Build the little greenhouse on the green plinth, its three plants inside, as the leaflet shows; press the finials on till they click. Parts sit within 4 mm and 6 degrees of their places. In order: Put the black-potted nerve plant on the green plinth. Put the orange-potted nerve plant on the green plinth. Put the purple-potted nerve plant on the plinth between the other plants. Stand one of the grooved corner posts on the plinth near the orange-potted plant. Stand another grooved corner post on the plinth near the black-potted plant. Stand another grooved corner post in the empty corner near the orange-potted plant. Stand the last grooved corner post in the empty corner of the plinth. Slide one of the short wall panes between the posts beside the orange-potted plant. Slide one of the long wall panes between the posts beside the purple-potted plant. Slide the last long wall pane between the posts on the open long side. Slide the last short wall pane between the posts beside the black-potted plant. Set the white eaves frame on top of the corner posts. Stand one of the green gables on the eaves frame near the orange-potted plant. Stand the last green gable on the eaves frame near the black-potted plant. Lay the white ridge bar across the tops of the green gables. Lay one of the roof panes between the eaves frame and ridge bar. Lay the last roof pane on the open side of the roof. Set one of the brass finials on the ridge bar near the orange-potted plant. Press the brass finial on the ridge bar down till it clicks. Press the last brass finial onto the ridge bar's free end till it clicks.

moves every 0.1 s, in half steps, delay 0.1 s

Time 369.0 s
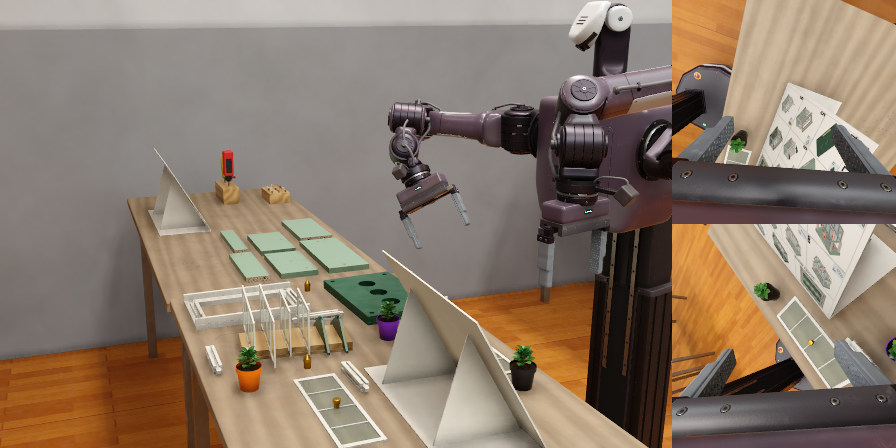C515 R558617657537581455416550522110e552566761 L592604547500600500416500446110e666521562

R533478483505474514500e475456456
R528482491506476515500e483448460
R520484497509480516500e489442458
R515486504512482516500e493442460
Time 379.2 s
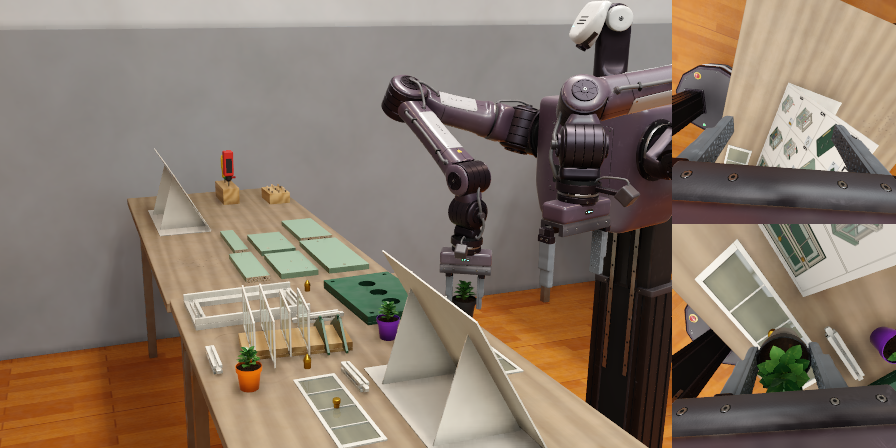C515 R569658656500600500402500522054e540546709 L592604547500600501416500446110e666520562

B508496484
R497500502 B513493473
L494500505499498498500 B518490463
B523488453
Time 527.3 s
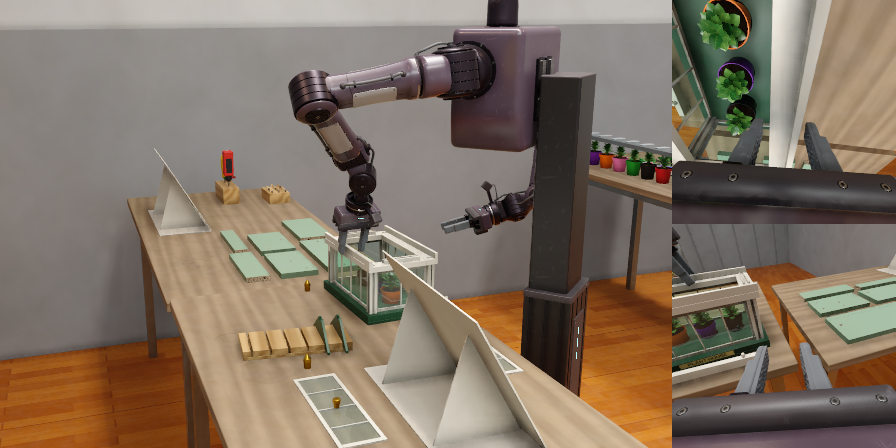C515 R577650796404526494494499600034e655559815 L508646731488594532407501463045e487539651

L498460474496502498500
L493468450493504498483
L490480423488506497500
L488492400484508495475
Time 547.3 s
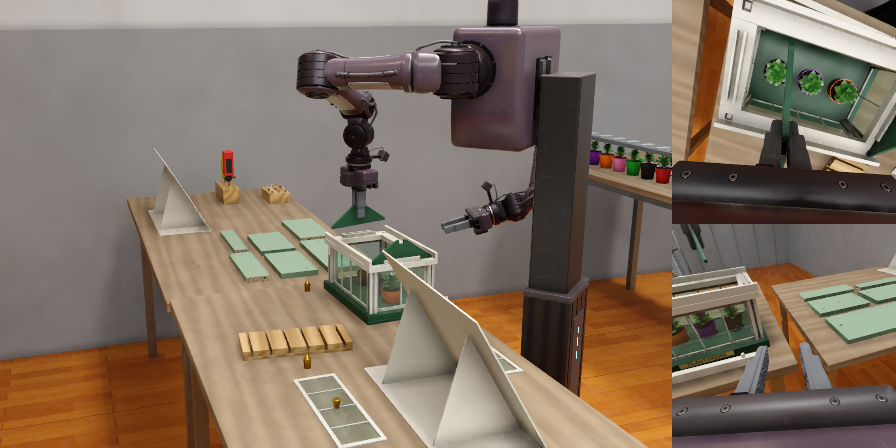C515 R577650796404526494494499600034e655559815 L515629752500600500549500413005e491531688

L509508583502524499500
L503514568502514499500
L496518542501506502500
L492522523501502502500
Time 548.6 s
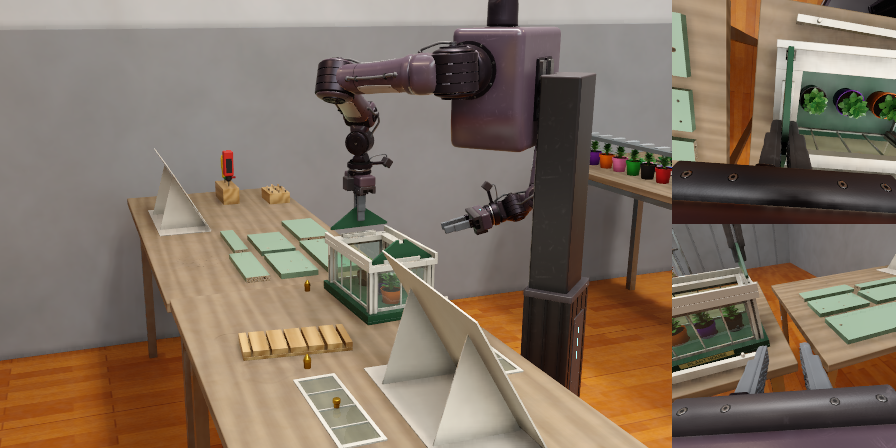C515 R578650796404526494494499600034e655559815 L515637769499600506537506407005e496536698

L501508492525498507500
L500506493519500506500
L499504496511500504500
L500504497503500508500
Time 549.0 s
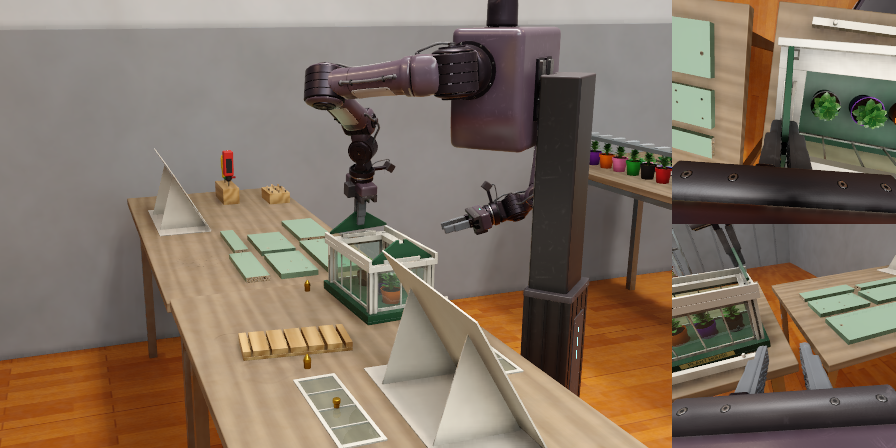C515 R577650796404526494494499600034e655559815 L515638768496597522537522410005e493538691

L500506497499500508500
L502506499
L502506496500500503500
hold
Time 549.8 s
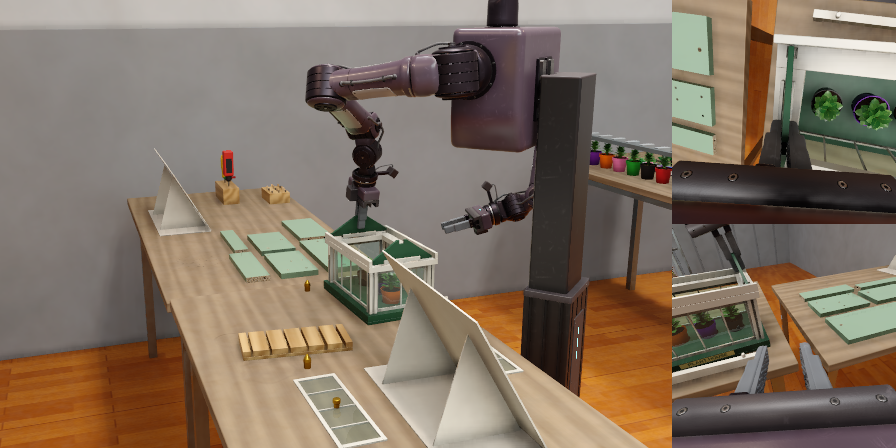C515 R577650796404526494494499600034e655559815 L515641768493598517536518409005e496538697

L500504503474500489500
L502504499482500493500
L500504497493500498500
hold
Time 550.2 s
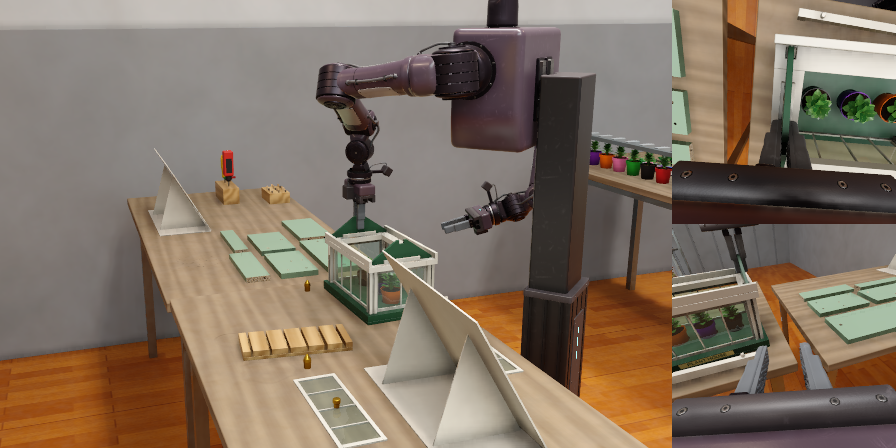C515 R577650796404526494494499600034e655559815 L515642769499600501537501407005e500539704

L501500494500500500500
hold
hold
L502500499500500500513
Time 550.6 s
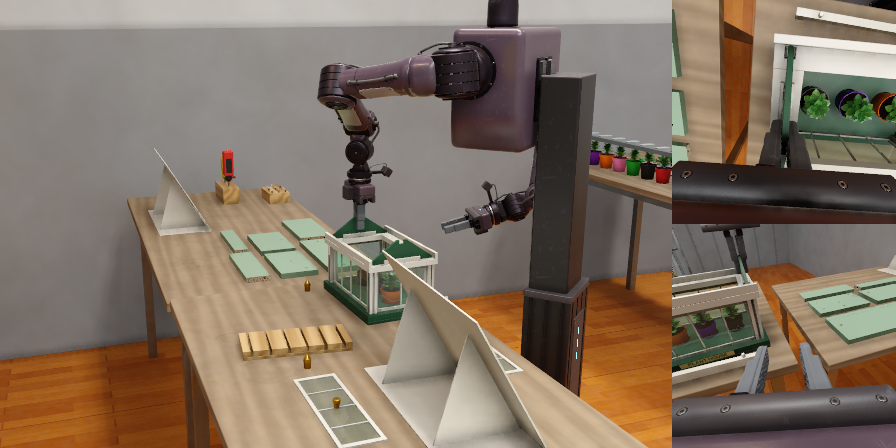C515 R577650796404526494494499600034e655559815 L515642769500600500537500407005e501539704

hold
L500500497
hold
R499498496500500500497 L500496497
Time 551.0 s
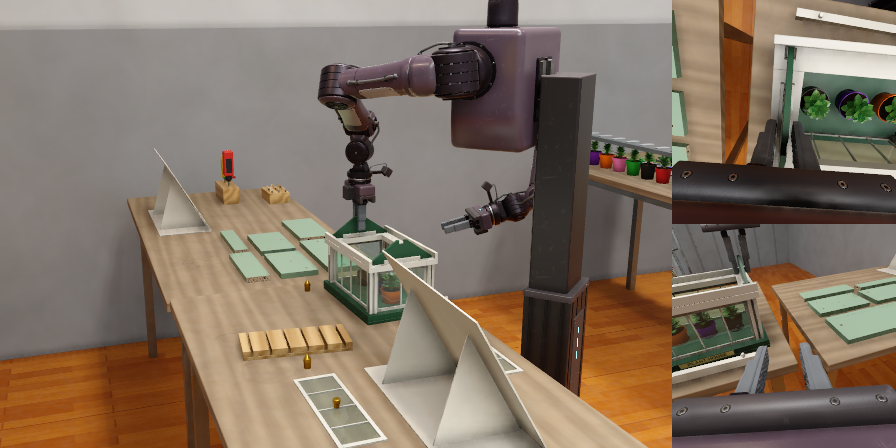C515 R577650796404526494494499600034e655559815 L515642769500600500537500407018e501539704

R489496488500496497500 L500482497
R477496479502492493500 L500466497
R475498473504486489500 L499454496
R479500471507478485496 L499444496
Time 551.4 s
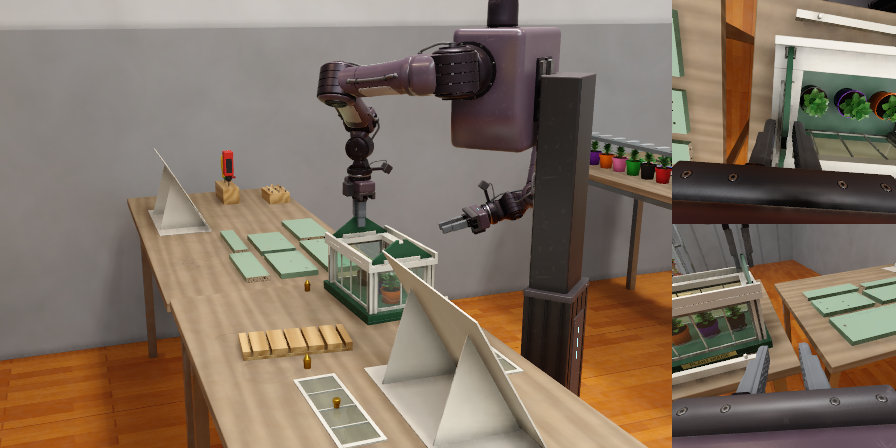C515 R575650794405529491491499600031e655558816 L515639769499600500537500407018e500537704

R483502470509474481500 L492428489
R486502468512472479500e499476508 L483416477e483434477
R490502463512470479500e498464514 L470414463e482412466
R491504462513470480500 L456416448e482420451
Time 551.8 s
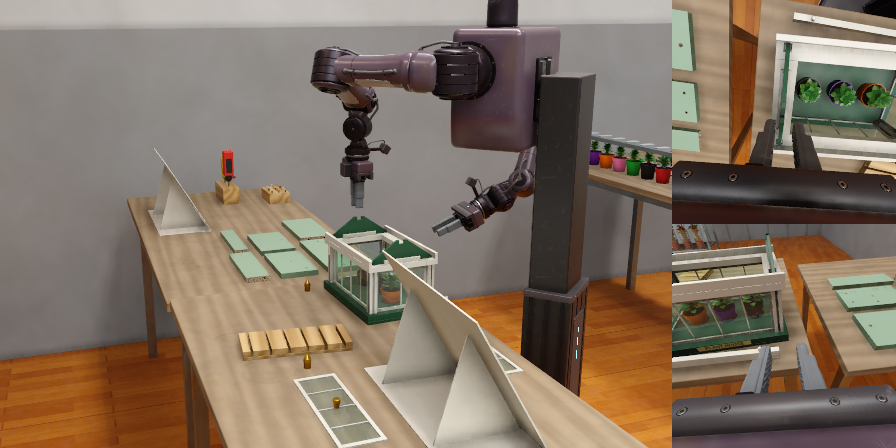C515 R570651787414544475469495595027e654548820 L512621766499600500537501407018e496521697

R493506463516470481500 L449422438e480438440
R495508464516470481500 L444432434e479454428
R497508465514470482500 L439442431e487452428
R499510466517472483500 L435450426499500498500e495450432
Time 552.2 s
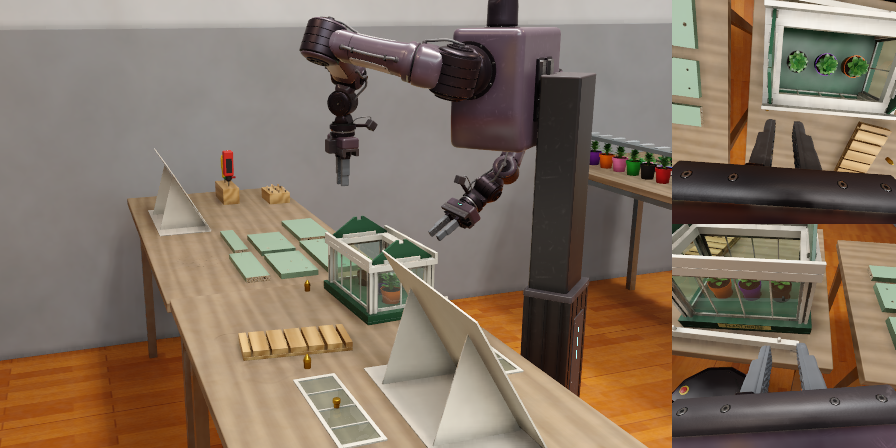C515 R568652779428559462448490585027e653545821 L500605753499600501537501407018e491509681

R499510466518472484500 L433460423e495464429
R501510464519470486500 L432474421e495482429
R501510464519470486500 L433492425
R501510467520470487500 L439508431
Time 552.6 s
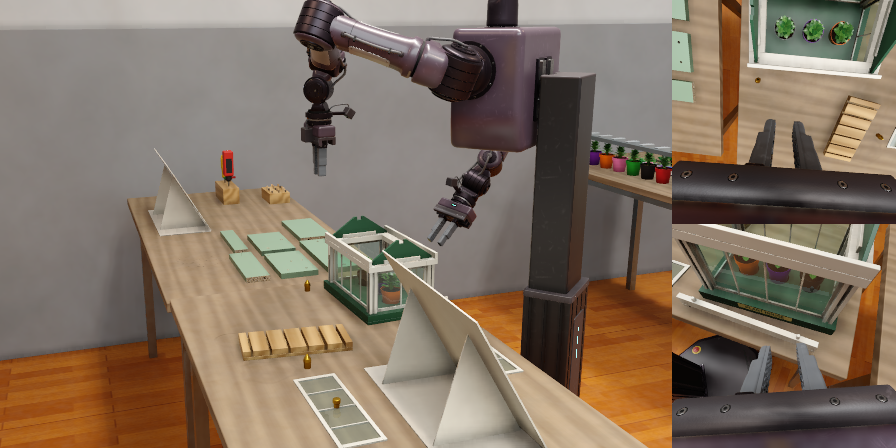C515 R568655772445572457429487569027e649547822 L484598736500600500537500407018e490504664

R501510467520472490500 L451520444
R502512469520472490500 L464524457
R502512469521470492500 L476522471
R503510470522470493500 L487518482
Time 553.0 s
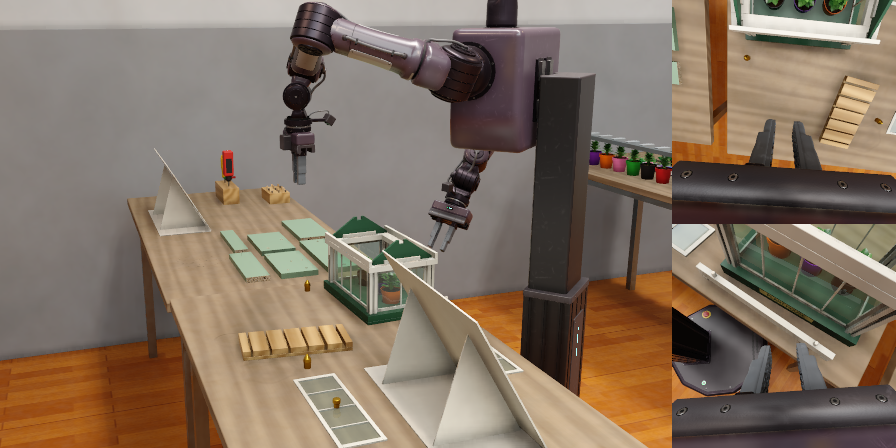C515 R568657765461583459414484549027e643551823 L474602725500600500537500407018e489506657

R503510470522472493500 L496510491
R501512472524472495500
R500512470523472498500
R499512471523472498500
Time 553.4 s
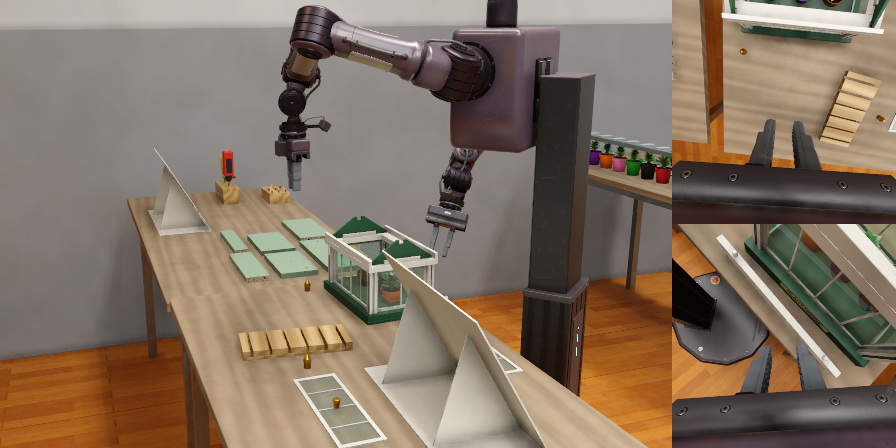C515 R568660760472590466406481528027e637556824 L472604724500600500537500407018e489507656

R499512471523470498500
R497512472523470501500
R495512474522472503500
R494512475522472503500
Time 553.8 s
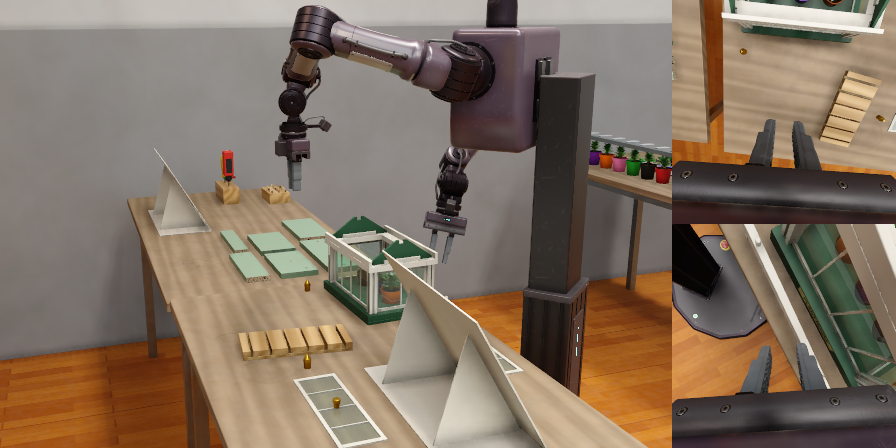C515 R567663754479595477402479502027e627563822 L472604724500600500537500407018e489507656

R492512476522474503500
R491512477521476505500
R488514477516478505500
R485518476512484506500
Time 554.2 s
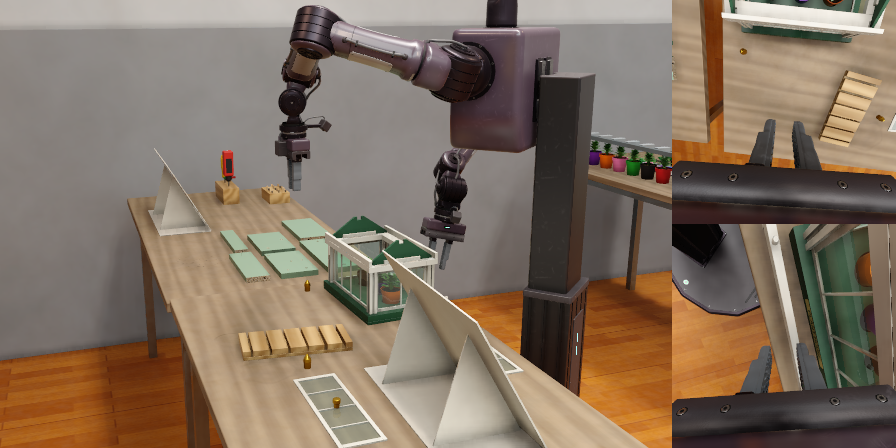C515 R565666748480597490405478476027e615571817 L472604724500600500537500407018e489507656

R488522484507492502500e468516484
R494522492503496500500
R496514498
hold
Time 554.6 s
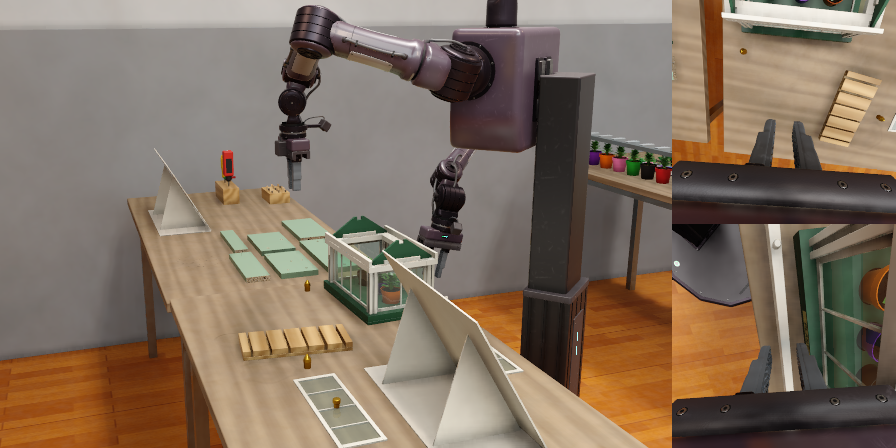C515 R562671745479598493407478469027e611573815 L472604724500600500537500407018e489507656

hold
hold
hold
hold
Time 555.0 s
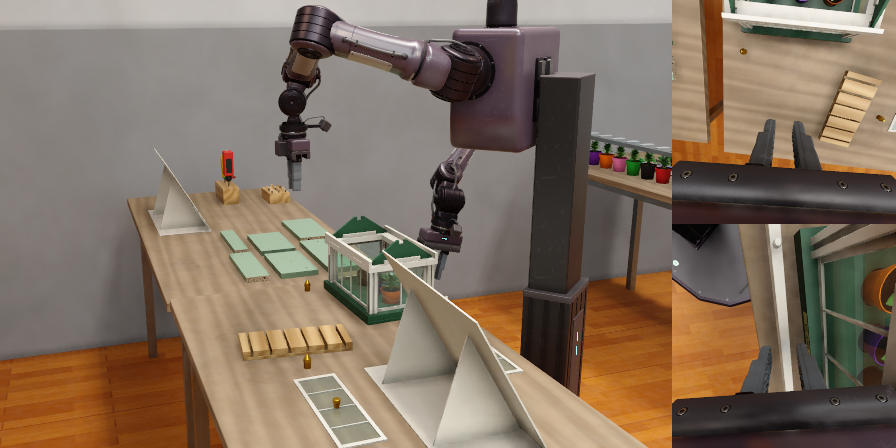C515 R562671745479597493407478469027e611573815 L472604724500600500537500407018e489507656

R503500500
hold
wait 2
R499514498
R495526496
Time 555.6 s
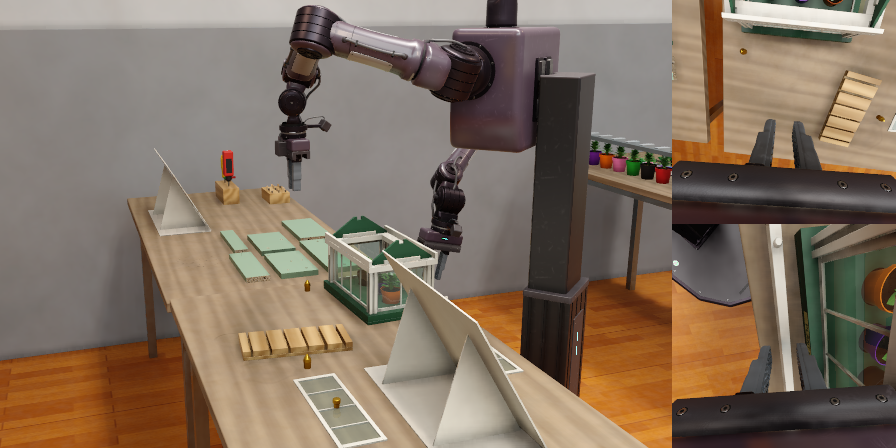C515 R562671745479597493407478470027e611573815 L472604724500600500537500407018e489507656

R495528496
R495526496
R496526498
R496524498
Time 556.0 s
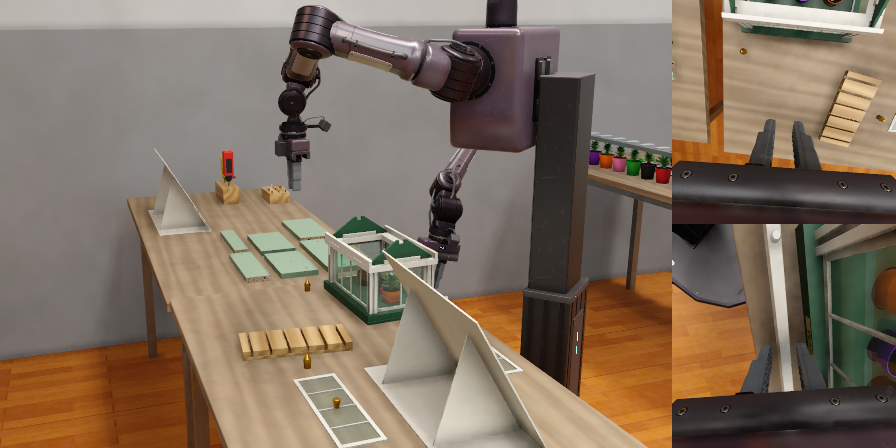C515 R560679744479597493407478469027e609576812 L472604724500600500537500407018e489507656

R498520497
R500514497
R500508500
hold
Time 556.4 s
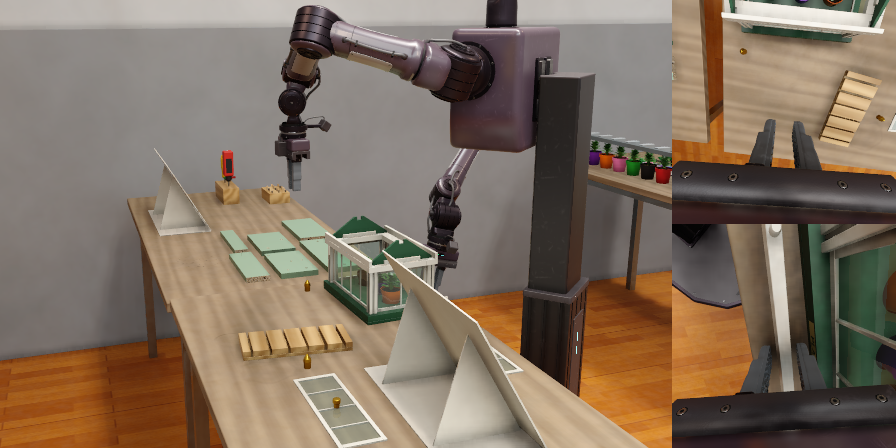C515 R560682744479598493407478469027e608578811 L472604724500600500537500407018e489507656

hold
R502498499500500500473
hold
hold
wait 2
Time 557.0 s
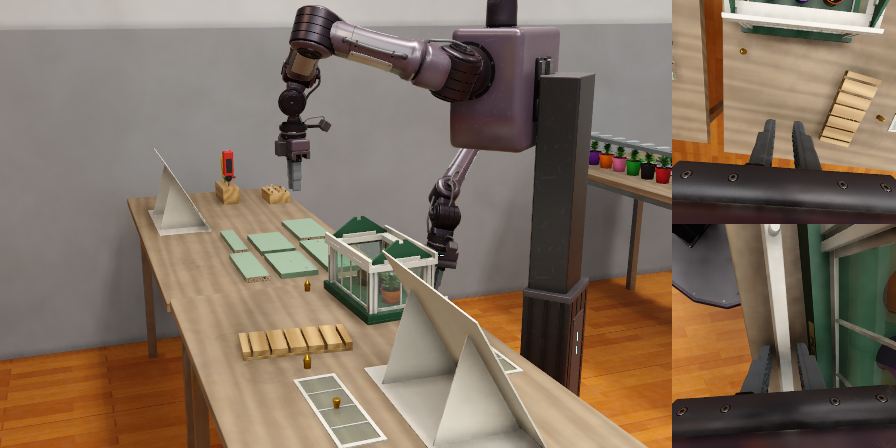C515 R560682744479598493407478469026e608578811 L472604724500600500537500407018e489507656

hold
hold
hold
hold
R503490500
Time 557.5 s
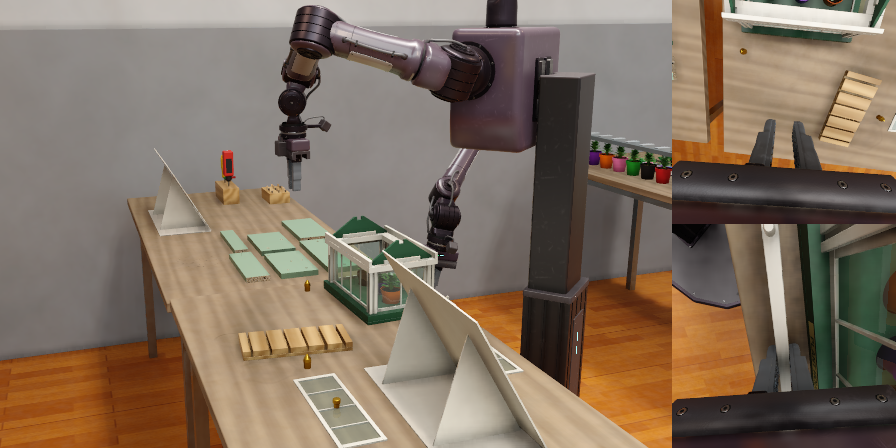C515 R560682744479598493407478469011e608578811 L472604724500600500537500407018e489507656

R506480501
R510464503
R514450505
R514442505
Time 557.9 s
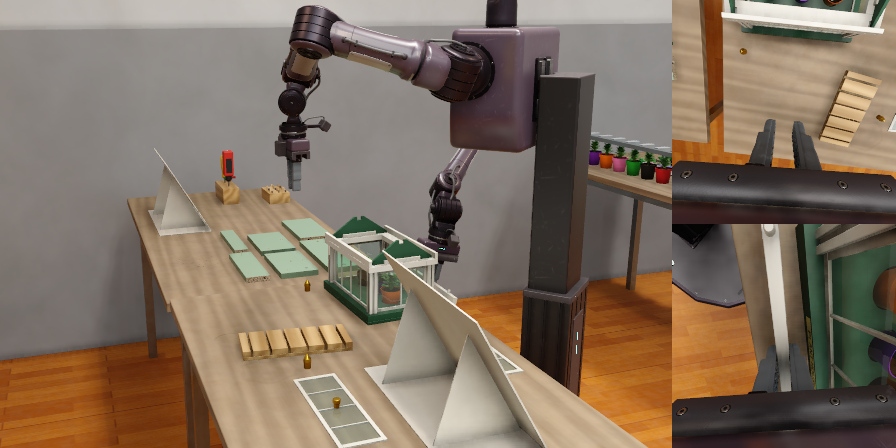C515 R561675745479597493407478469011e610575814 L472604724500600500537500407018e489507656

R513438510e511474522
R505432524502500499500
R493426538502498496500
R480422544502498493500
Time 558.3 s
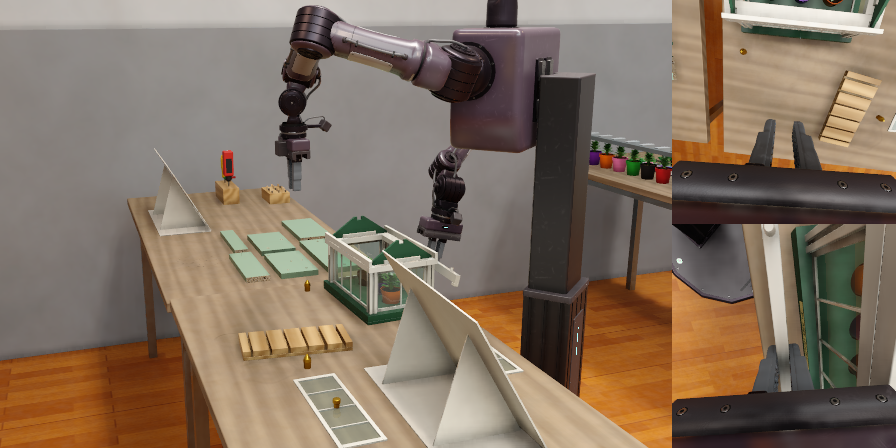C515 R562662749479598493407478469011e613570818 L472604724500600500537500407018e489507656

R472418546503498490500
R462416540503498490500e452464508
R455414526503498490500e429454508
R450414510504498489500e402436502
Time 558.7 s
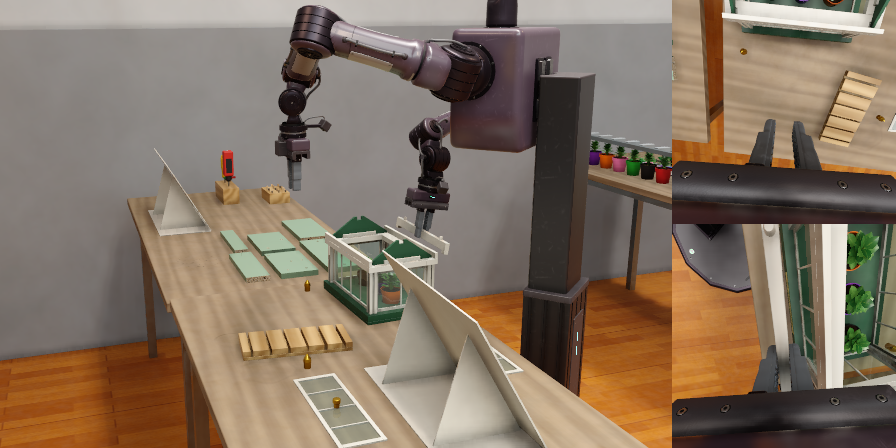C515 R554641758486599495407485467011e605560822 L472604724500600500537500407018e489507656

R446416495506498491500e391420494
R441420477504498492500e389410480
R441426461503498490500e391406466
R442438448503498490500e395408448
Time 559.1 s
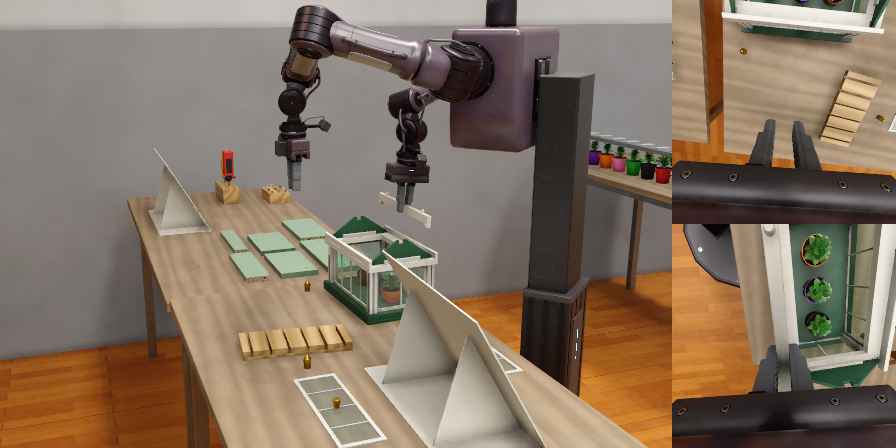C515 R541624754493600497407492465011e581541818 L472604724500600500537500407018e489507656

R445452439504498492500e403416432 L503498498
R451476437502498493500e419430428 Le497510502
R460502442501498494500e437452432
R473528460500498497500e456470443
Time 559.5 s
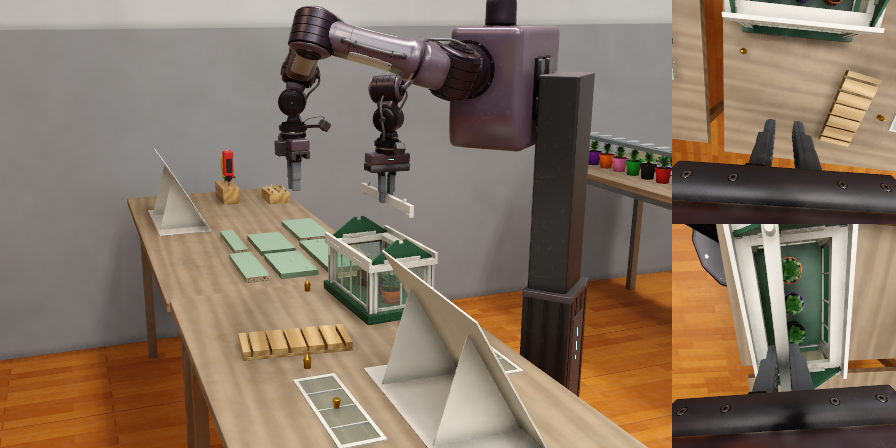C515 R529619741499600499407499464011e562526802 L472605723500600500537500407018e488508656

R485542479502498499500e470492460
R495542494e485514479
R503536500e494522492
R504526502e498518497
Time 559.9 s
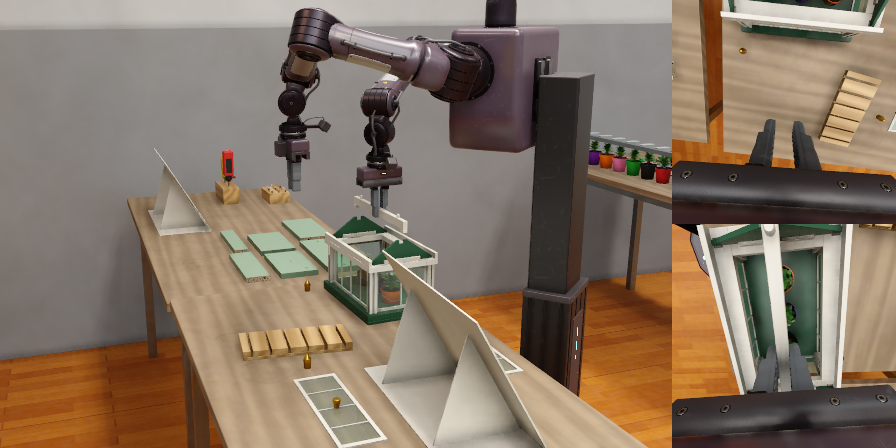C515 R526628738500600500407500463011e558526796 L472604723500600500537500407018e489508656

R503518500e498512497
hold
hold
hold
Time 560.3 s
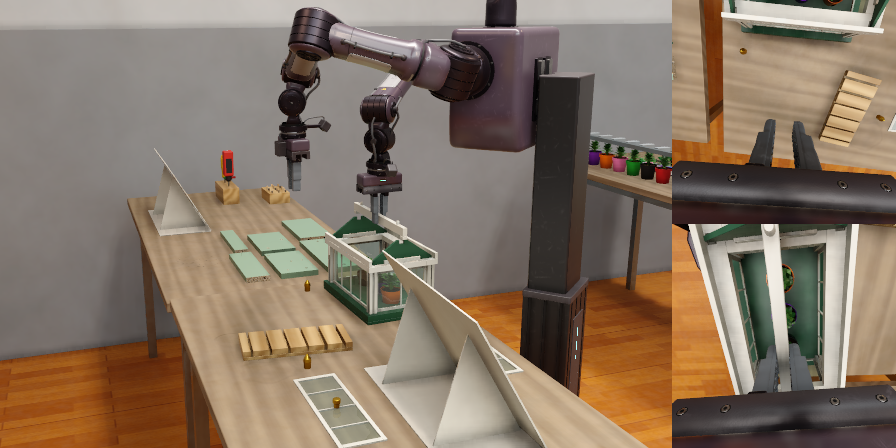C515 R526630738500600500407500463011e557528796 L472604723500600500537500407018e488508656

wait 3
R504498502
hold
hold
R502504499494500512500
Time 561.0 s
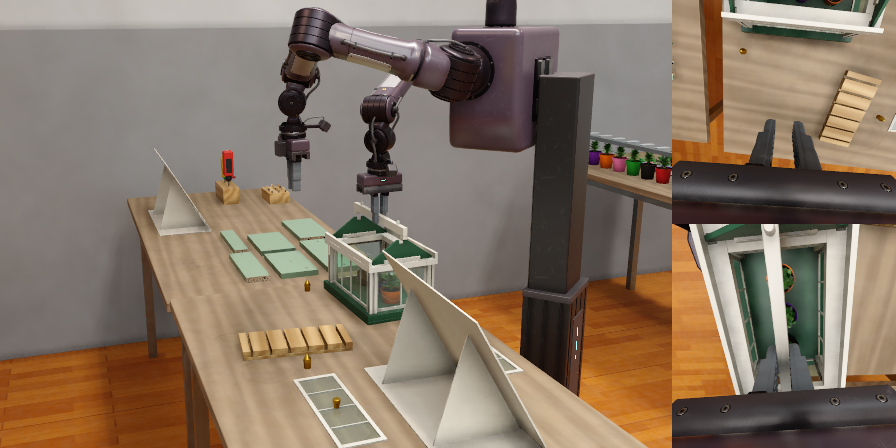C515 R526630738500600500407500463011e557528796 L472604723500600500537500407018e488508656

R500510497489500526500
R503510500487500532500
R503506500487500530500
R503506500491500519500
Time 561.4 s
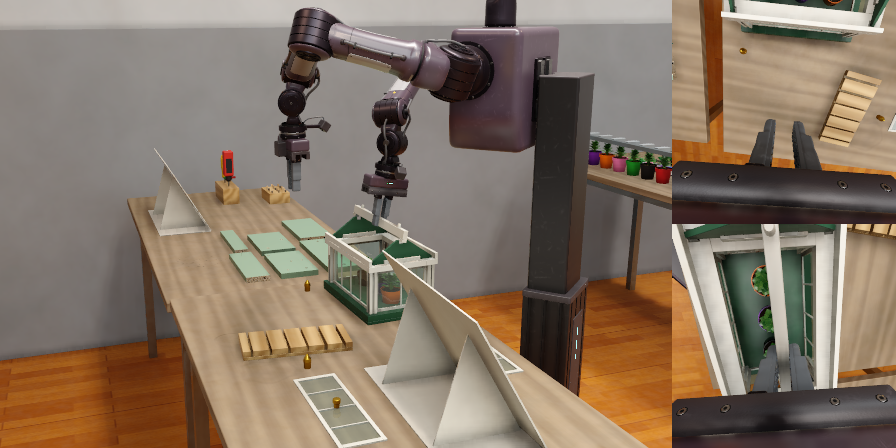C515 R526632738481598492409480464011e563530803 L472604723500600500537500407018e488508656

R502506499
R500504497
R502502499
R506500501
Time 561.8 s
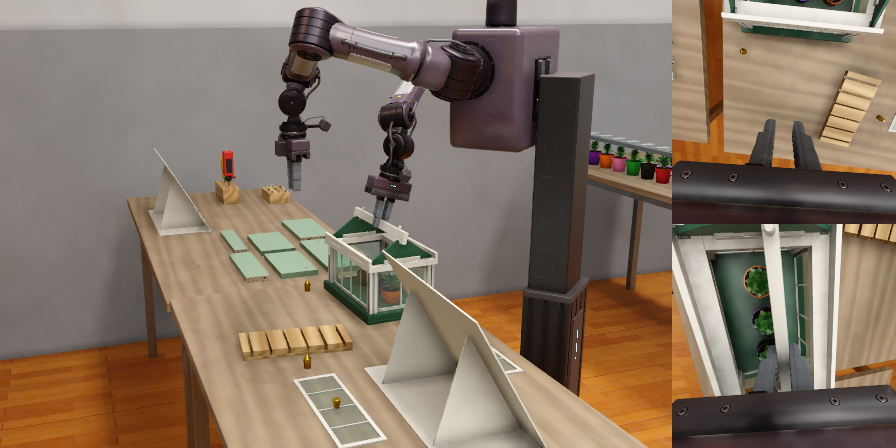C515 R526634738476597490410474464011e566532807 L472604724500600500537500407018e488508656

R510498503502500499500
R510500503503500490500
R506502501507500482500
R502502499509500478500
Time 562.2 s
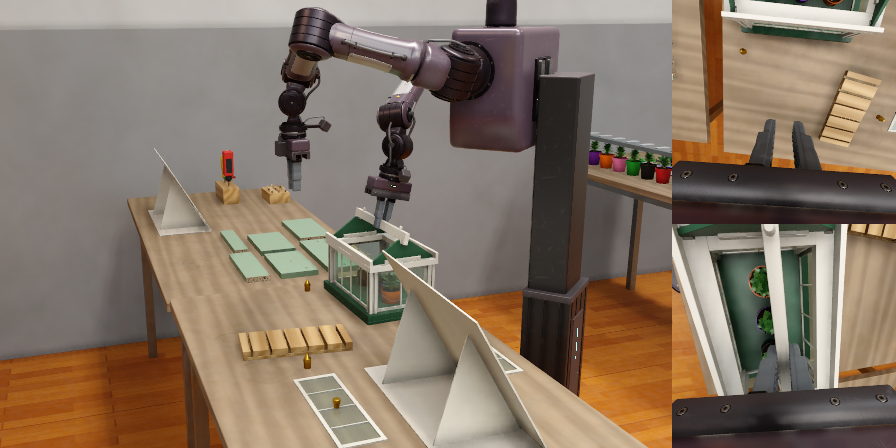C515 R527634738483598493409482464011e563531804 L472604724500600500537500407018e488508656

R500504500511500477500
R501506502509500478500
R502504499507500482500
R502504499
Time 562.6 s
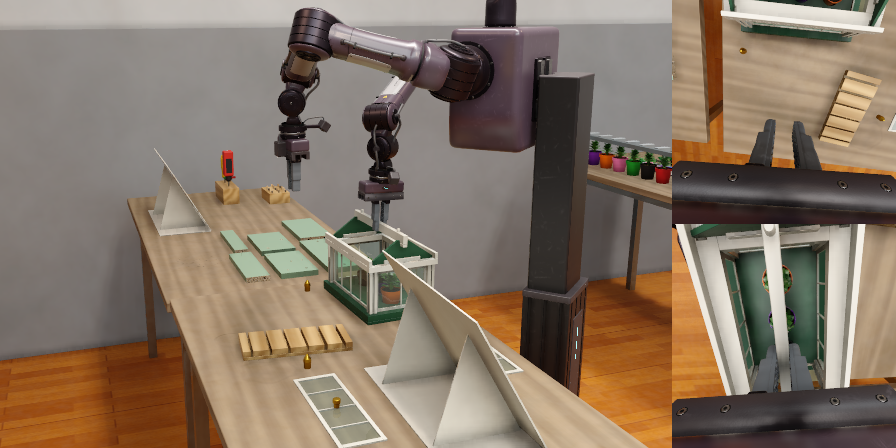C515 R526635738498600499407498463011e559532798 L472604723500600500537500407018e488508656

R503504500502500499500
hold
hold
R503500500
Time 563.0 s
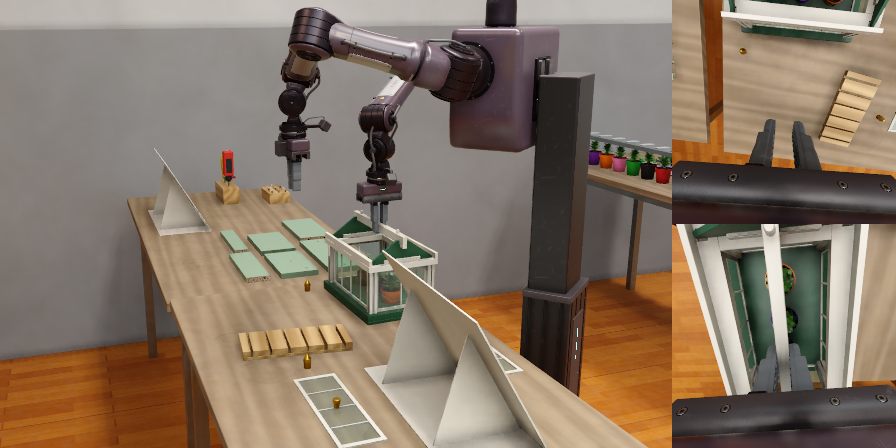C515 R526636738500600500407500463011e557532795 L472604723500600500537500407018e488508656

hold
R503502500500500500515
hold
L503498500
hold
R503500500
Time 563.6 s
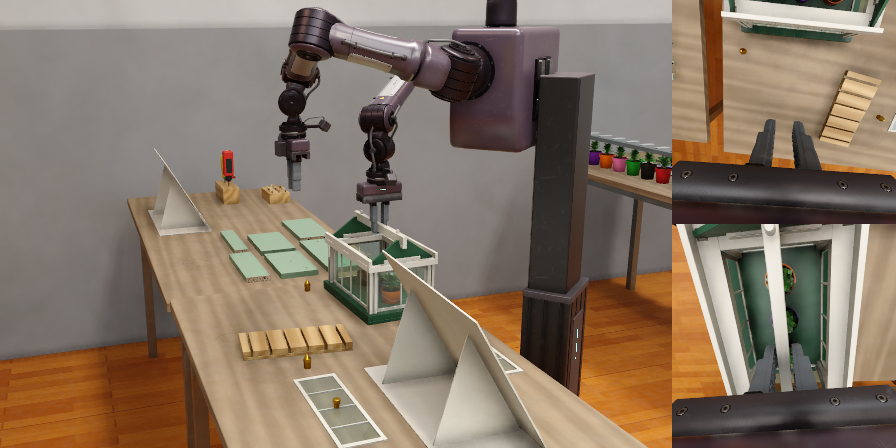C515 R526636738500600500407500463024e557532795 L472604723500600500537500407018e488508656

hold
R503496500 L505498496500500500508
R503484500 L508498484
R503470500 L511502467500500500517
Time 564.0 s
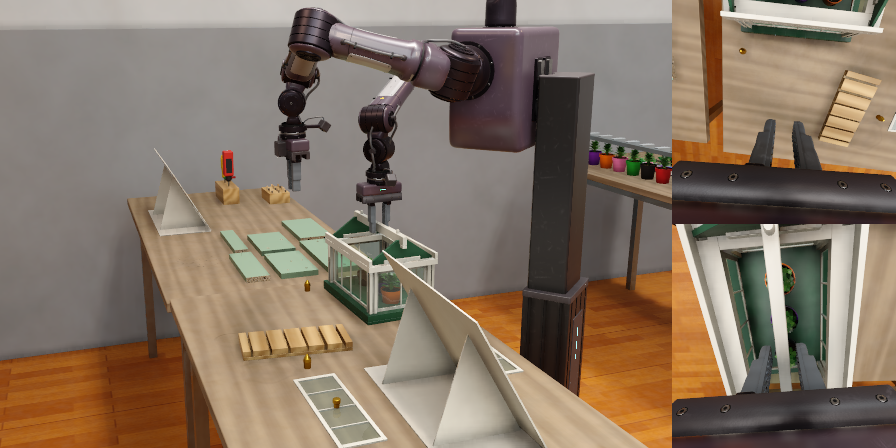C515 R526636738500600500407500463026e557532795 L472604723500600500537500407018e488508656

R503460500e502472506 L512508446
R505460504 L515516427502500499509
R509468518500504500500 L518524410502500496500
R515478537500510500500 L516532401502502493500
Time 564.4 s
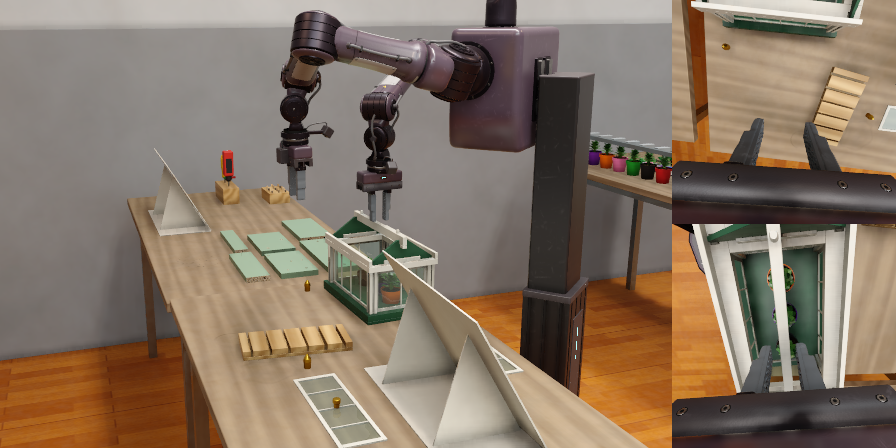C515 R527627740500600500407500464026e559526798 L475608706502600501537500407044e491511639

R520488557500518500500 L516538401502502493500
R525496574500524500500 L517540405501500494500
R529500586500530500500 L516542404501500494500
R529502590500534500500e562494556 L516544404502502493500e545548422
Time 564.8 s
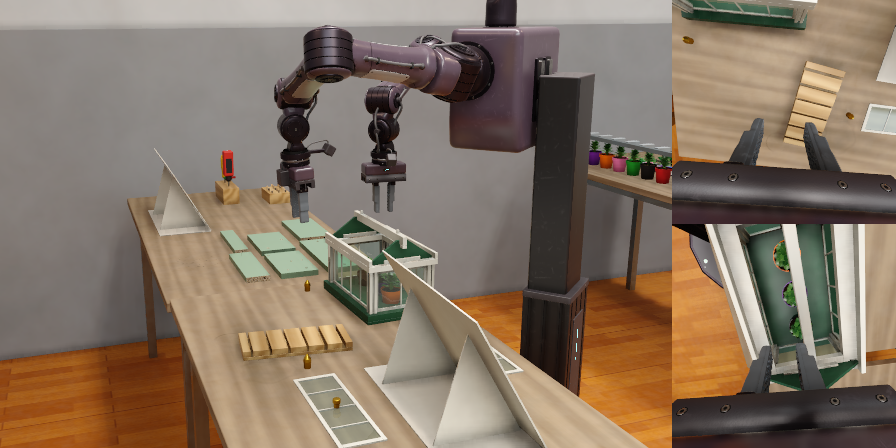C515 R531626755500600500402500481026e569525810 L478617684507600503536500407044e498519619

R529504590500534500500 L515546402502502493500e547550433
R530506587500534500500 L512548402502500493500e547540443
R530512587500534500500 L513548403501500494500e547530453
R528516589500532500500 L513550406501502494500
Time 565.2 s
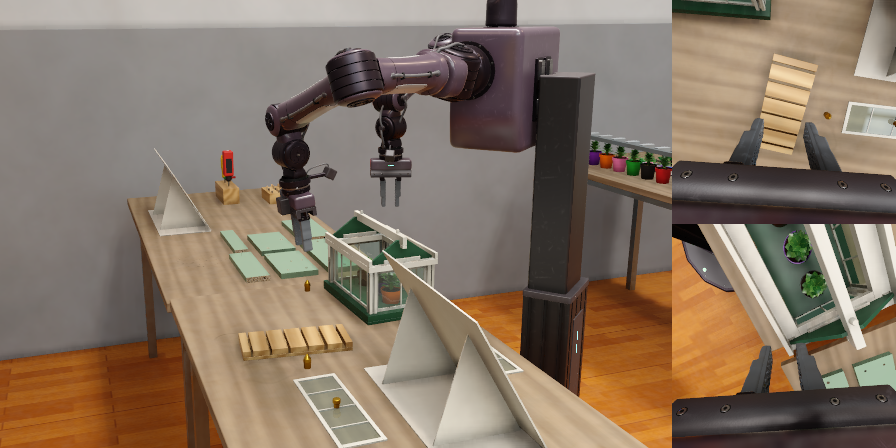C515 R537627772500600500400500505026e581524819 L480627665512599505535500407044e508527607

R525514581500530500500 L512548409502502493500
R524516569502526499500 L513548406502500493500
R520518557502520499500 L514550405502500493500
R516516545501514502500 L514552405501502494500
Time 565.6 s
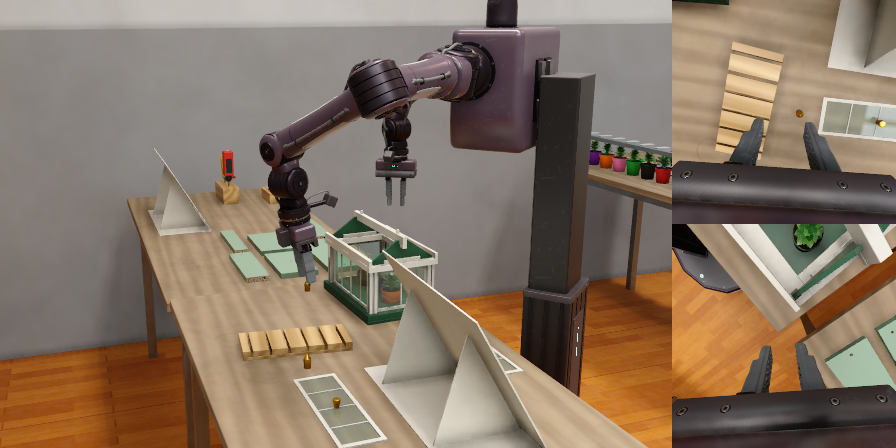C515 R542631789500600500404501526026e595526826 L482638644517598507535500406044e518531599

R511514532501508502500 L514550405501502494500
R508514521 L516548407504502495500e500498500
R506508511 L516550407504500495500
R504502505500500500500 L516550407501500494500
